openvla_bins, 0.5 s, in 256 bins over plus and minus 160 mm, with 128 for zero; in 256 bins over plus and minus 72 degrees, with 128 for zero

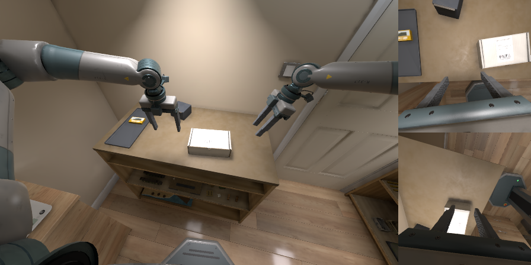R 269 -20 611, -31 64 70, -11 71 -70, 60. L -147 -23 613, 2 60 80, 99 7 -8, 99. Base. Camera 619, 0 -71 -71

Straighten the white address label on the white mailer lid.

done
